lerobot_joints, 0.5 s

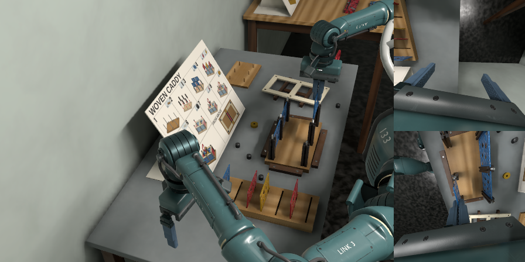R joints 124 57 -110 121 -70 89 -41, 370 -227 169, 0 -1 -100, 98 20 0, 2. L joints 130 70 -113 98 105 -103 27, 418 399 215, 0 0 -100, 0 100 0, 110. Torso joints 280. Base. Camera 31 855 954, 46 -62 -63, -83 -55 -8
{"right_j1.pos": 124.5, "right_j2.pos": 56.8, "right_j3.pos": -109.8, "right_j4.pos": 120.9, "right_j5.pos": -69.5, "right_j6.pos": 89.4, "right_j7.pos": -41.0, "right_grip.pos": 2, "left_j1.pos": 130.1, "left_j2.pos": 69.8, "left_j3.pos": -112.7, "left_j4.pos": 97.8, "left_j5.pos": 105.2, "left_j6.pos": -103.3, "left_j7.pos": 27.1, "left_grip.pos": 100, "t1.pos": 279.9, "forward.pos": 0.0, "left.pos": 0.0, "turn_left.pos": 0.0}

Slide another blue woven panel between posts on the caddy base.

{"right_j1.pos": 123.6, "right_j2.pos": 56.9, "right_j3.pos": -110.1, "right_j4.pos": 121.3, "right_j5.pos": -70.5, "right_j6.pos": 88.7, "right_j7.pos": -40.8, "right_grip.pos": 0, "left_j1.pos": 130.1, "left_j2.pos": 69.9, "left_j3.pos": -112.7, "left_j4.pos": 97.8, "left_j5.pos": 105.2, "left_j6.pos": -103.3, "left_j7.pos": 27.1, "left_grip.pos": 100, "t1.pos": 279.9, "forward.pos": 0.1, "left.pos": -0.2, "turn_left.pos": 0.0}
